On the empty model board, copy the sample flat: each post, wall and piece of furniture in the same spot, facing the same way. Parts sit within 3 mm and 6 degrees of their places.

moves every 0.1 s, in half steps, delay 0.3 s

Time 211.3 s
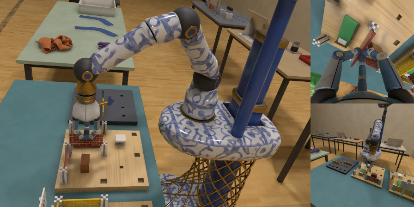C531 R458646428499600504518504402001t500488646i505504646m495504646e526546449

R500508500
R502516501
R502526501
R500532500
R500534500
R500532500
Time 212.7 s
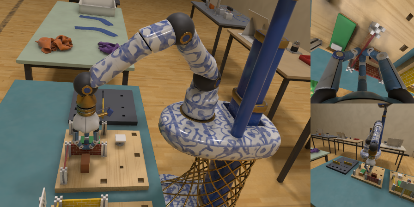C531 R458657428499600504518504402001t500488646i505504646m494504646e522550447

Rt500499500i501500500m499500500
Rt500499500i501500500m499500500
Rt500499500i502501500m499501500
Rt500498499m499501499
Rt500495500i506503500m494503500
R500494500t500489499i511506500m487507500
R502484501t500489500i513507500m486507500
R500466504500510500500t500494500i510505501
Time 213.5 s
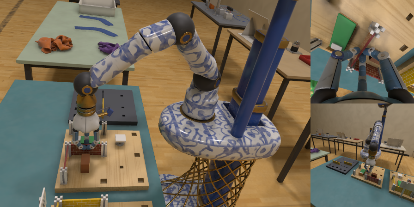C531 R458657428499600504518504402007t500485646i508506646m492505646e522550447

R500450509500522500500i506503501m495503501
R500446524498530499500e520478514
R501452545498536499500
R502468563498538499500i501500500
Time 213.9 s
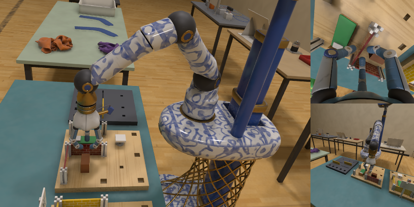C531 R458652429499600504513504401033t500474646i520512646m479512646e524548449

R502482572500540500500
R500492575500540500500
R502496576500538500500
R502498576500538500500
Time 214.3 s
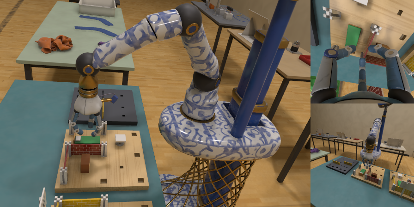C531 R458644439500600502487502401036t500474647i522513647m478513647e527542454

R502498576500540500500
R502498576500540500500e498492514
R502498576500538500500e498494514
R502498576500538500500e494496517
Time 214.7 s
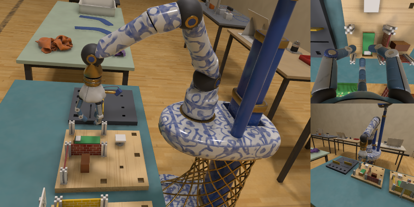C531 R459643455501600502460502409036t500474647i522513647m478513647e527539459

R501498578500540500500
R502498576500540500500
R502500576501538503500
R502504576501538503500
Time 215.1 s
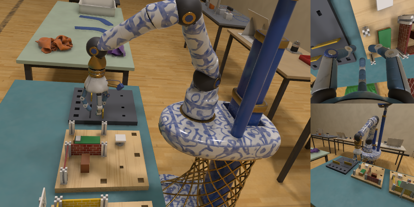C531 R459643471501600500435501424036t500474647i522513647m478513647e526538463

R502506576500538500500
R503512574500540500500
R501518573499540502500e476512509
R502528563501538503500e470518503
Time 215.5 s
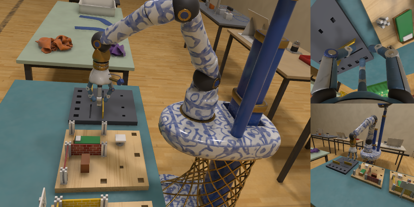C531 R459643487500600500416500445036t500474647i522513647m478513647e524538467

R502540547502538501500
R502540529502530501500
R500532513500518500500
R501520503499508502500
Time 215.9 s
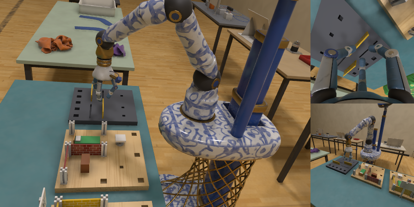C531 R460648501499600499404499471036t500474647i522513647m478513647e518541469

R500512500
hold
hold
hold
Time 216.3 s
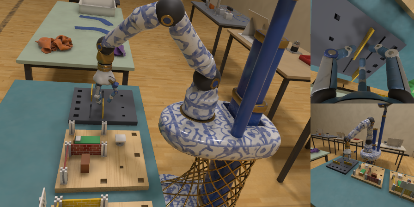C531 R460654504499600499402499483036t500474647i522513647m478513647e515543469

R499504497501500498500t500501500i499499500m502499500
R495512496t500505500i495497500m505497500
R495518496
R500518500t500505500i495497500m505497500
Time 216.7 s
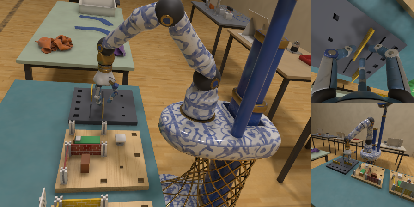C531 R460655503498600499402498483036t500474647i522513647m478513647e514544469

R502516501t500505500i495497500m505497500
R500514500t500505500i495497500m505497500
R500510500t500505500i495497500m505497500
R500504500502500501500t500505500i495497500m505496500
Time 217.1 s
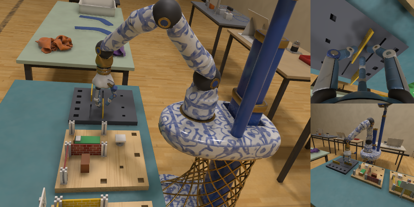C531 R459658503499600500402499483025t500479647i518510647m482511647e513545469

Rt500505500i495497500m505496500
R500500500t500505500i495497499m506497499
Rt500501500i494497499m504498499
Rt500500499i495497499m501499499
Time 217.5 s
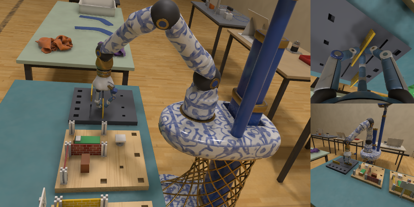C531 R459660503499600500402499483011t500486647i512507647m489507647e512546468

Ri495496499
Rt500506497i497497497m505496497
Rt500512495i490493493m512492493
Rt500517492i484490488m519489488
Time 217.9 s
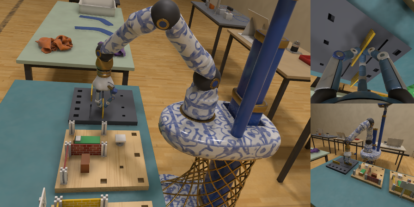C531 R459660503499600500402499483005t500486647i507505647m492505647e512546468

Rt500517491i483489487m518489487
Rt500516492
R500498500
R500494500
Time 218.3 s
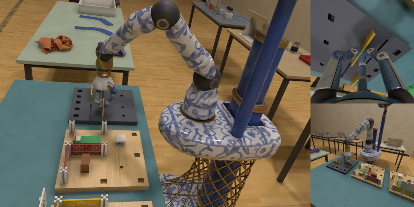C531 R459660503499600500402499483001t500489646i506504646m494504646e512546468

R500486500
R498474499
R498464495
R494458480501500498500
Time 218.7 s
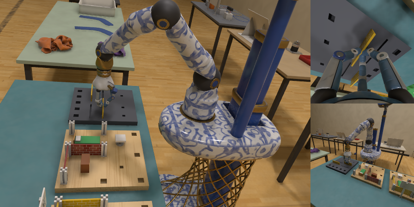C531 R459659503499600500402499483001t500489647i505504646m495504646e512546468

R487456461
R480460440501502498500e520500467
R473464426501502498500e516506461
R469468410e512510459
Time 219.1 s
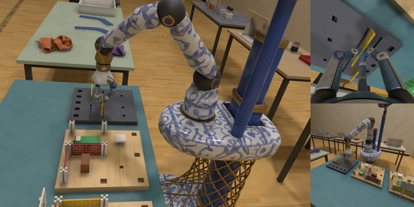C531 R458651499500600501402500483001t500489647i505504646m495504646e517543467

R466470402
R466472398499500497500
R467474396
R466474398
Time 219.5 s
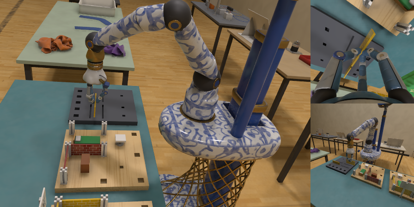C531 R452643481500600502401501484001t500489647i505504646m495504646e520544458

R466474398500502500500
R467478401499502497500e487536465
R469486406
R474500424
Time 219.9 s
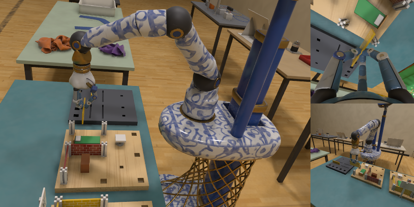C531 R445638462502600502401502484001t500489647i505504646m495504646e520548453

R482514445498500499500
R489522471
R496522489
R500516500
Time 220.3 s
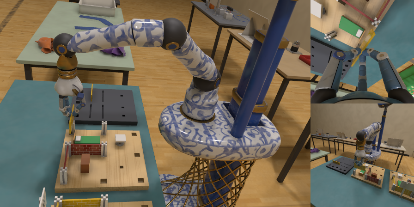C531 R439637443503600502401504485001t500489647i505504646m495504646e516557446

R499508502500500500500
hold
R500502500
hold
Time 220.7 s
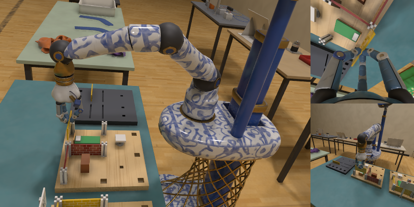C531 R439641442504600502401504485001t500489647i505504646m495504646e515559445

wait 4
R499500502
R498502504501498498500
R500504504
R501504503
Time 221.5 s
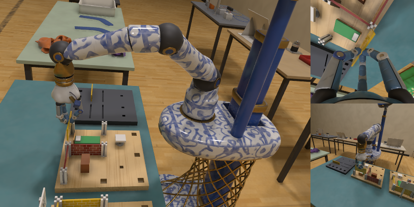C531 R439641441504600502401504485001t500489647i505504646m495504646e515559445

R501506498
R501508498
R500510500
R500510500
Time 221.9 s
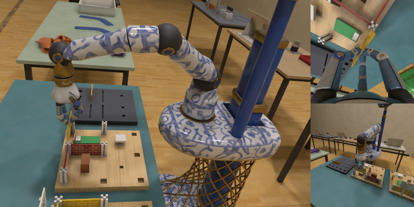C531 R439642442504600502401505484001t500489647i505504646m495504646e514559445

R500508500
R500508500
R502508501
hold
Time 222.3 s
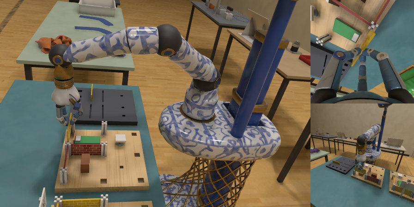C531 R439644442504600502401505484001t500489647i505504646m495504646e514560445

R500502500
hold
hold
hold
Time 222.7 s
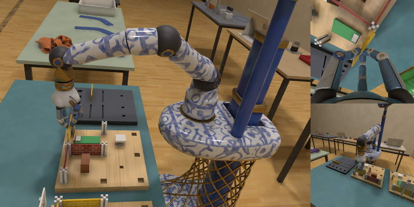C531 R439645442504600502401505484001t500489647i505504646m495504646e513560445

R500506500
R500516500
R500526500
R502530501
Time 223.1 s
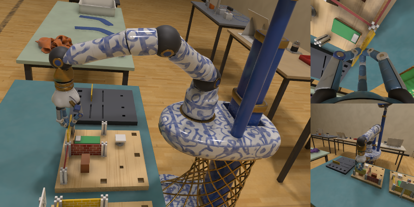C531 R439646442504600502401505484001t500489647i505504646m495504646e513561445

R501532503
R499532502502500501500
R500526500
R500520500e498512490
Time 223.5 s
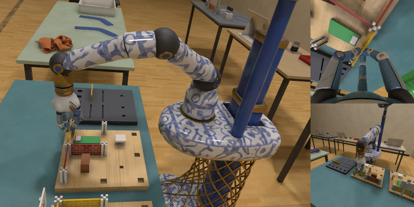C531 R439652442505600502401505484001t500489647i505504646m495504646e512563444

R502512501
R502506501
R500502500
R500500500
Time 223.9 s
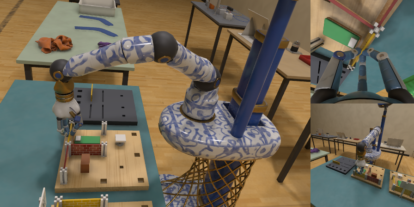C531 R439656442504600503401505484001t500489647i505504646m495504646e511565442

hold
hold
Rt500508496i491494494m509494494
R500498500t500500499i499500500m501500500
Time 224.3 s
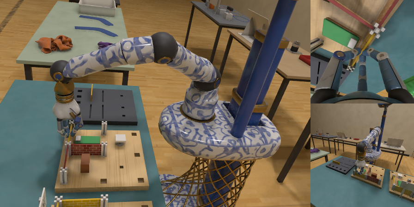C531 R439657442504600503401505484001t500489647i505504646m495504646e511565442

Rt500499500i501500500m499500500
Rt500499500i501501500m499501500
Rt500499499i502501499m498501499
Rt500498499i502501499m498501499
Rt500492500i509504500m491504500
R500494500t500487500i513507501m486507501
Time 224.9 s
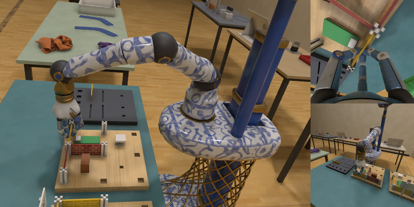C531 R439656442504600503401505484006t500486647i507506646m493506646e511565442

R499486502t500490500i512506501
R498474508t500495500
R500464518i504502500
R501464540
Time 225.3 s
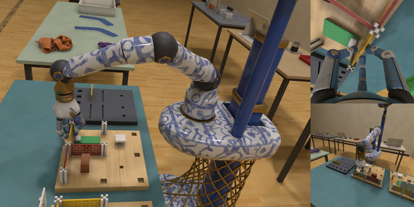C531 R439655442504600503401505484030t500475646i518511646m481512646e512565443

R500470566499500502500m499500500
R500482590
R501490602499500502500e493478534
R501494606e489482537
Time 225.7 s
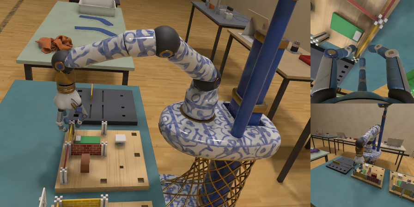C531 R439648450504600503401504484036t500474647i522513646m478513647e513559447

R501496606e486484540
R502498609499498502500e484486543
R502500609
R501498606
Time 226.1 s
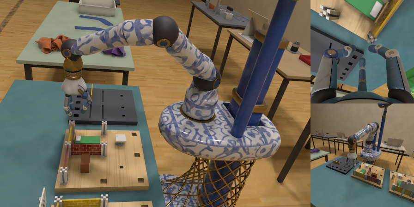C531 R439647472503600502401503484036t500474647i522513646m478513647e510555455

R501498606
R501498606499500502500
R501498606e479502550
R501498606e477508549
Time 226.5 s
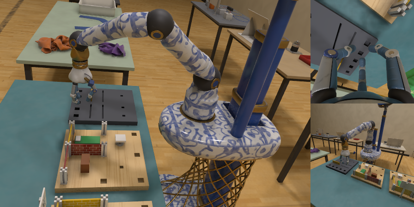C531 R439647495502600501401502483036t500474647i522513646m478513647e506553465

R501500606499500502500e477510553
R502504605
R503510598
R501522578501500503500
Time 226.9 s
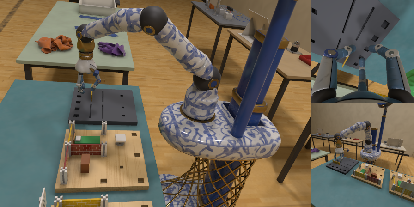C531 R439647514501600500401501483036t500474647i522513646m478513647e503554474

R500532553
R500530529
R501526512
R501518503
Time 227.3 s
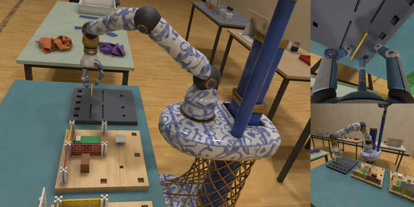C531 R439651534500600500401500483036t500474647i522513646m478513647e497558487

R501510498
R500504500
hold
hold
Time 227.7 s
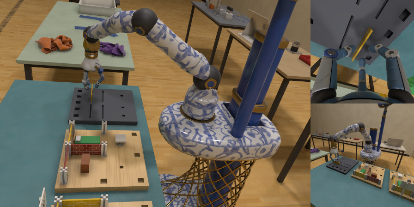C531 R439655535500600500401500483036t500474647i522513646m478513647e496560488

hold
R502504501499498502500t500504500i497498500m503498500
R504510502t500505500i496497500m504497500
R503516504t500505500m504497500
R502518501t500505500i496497500m504497500
R502516501t500505500i496498500m505498500
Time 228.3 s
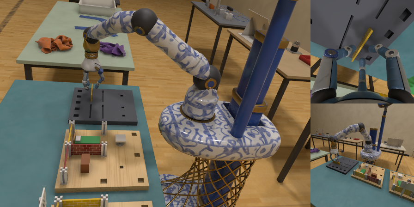C531 R440656535499600500402499482033t500476647i521513646m479512647e496559488

R500514500t500505500i496498500m505498500
Rt500505500i496498500m505498500
R500504500t500505500i496498500m505497500
Rt500505500i496497500m505497500
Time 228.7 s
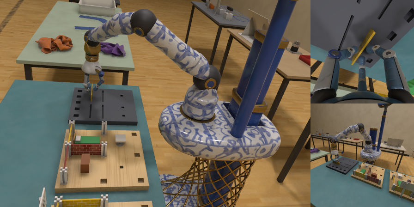C531 R440659536499600500402499482021t500482647i516509647m484509647e495561489

Rt500505500i496497500m505497500
Rt500501500i496497500m505497500
Ri495497499m500499499
Ri495497499
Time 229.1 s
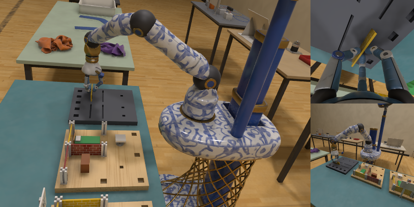C531 R440660536499600500402499482011t500487647i513507647m489507647e495561489

Ri495497499
Ri495497500
Rt500505498i497497498m503498499
Rt500510495i491493493m510494494
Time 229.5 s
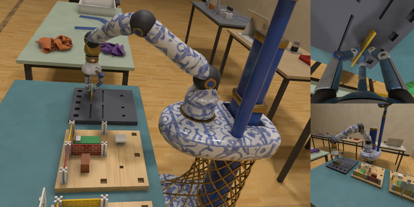C531 R440660536499600500402499482007t500487647i508505647m491506646e495561489

Rt500516492i485490488m517490490
Rt500517491i483489487m517490489
R500494500i484489488m516490489
R500484500e502496492
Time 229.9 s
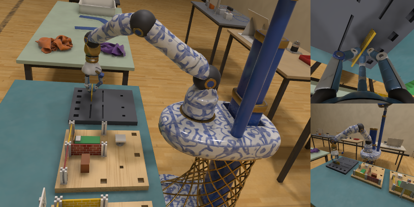C531 R440660536499600500402499482002t500488647i505505646m493505645e495561489

R499472497500494500500
R501462494500486500500
R503452479500476500500
R506450463501466498500
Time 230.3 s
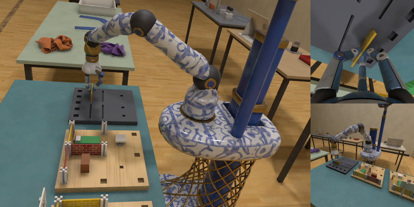C531 R440658536499600500402499482001t500489647i505505646m494505645e495560488

R508456444501462498500t500515492
R509464434501462498500
R512470426501460498500
R511474424501460498500
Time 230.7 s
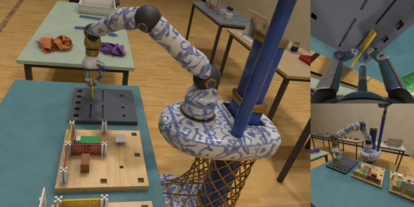C531 R441649530499600500407499463001t500489647i505505646m494505645e501553485

R511480424501462498500e531478466
R512482422501462498500e531482466
R512484422501460498500e531480471
R514486423501460498500e529480476
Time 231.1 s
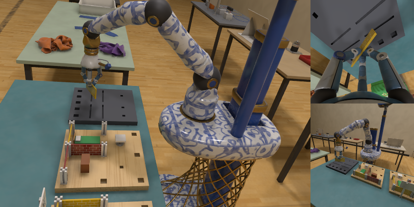C531 R443643515499600501421500438001t500489647i505505646m494505645e508546478

R514486423501462498500e528482478
R513486420501462498500e530486479
R513486420501462498500e527488480
R512486422501462498500e526488481
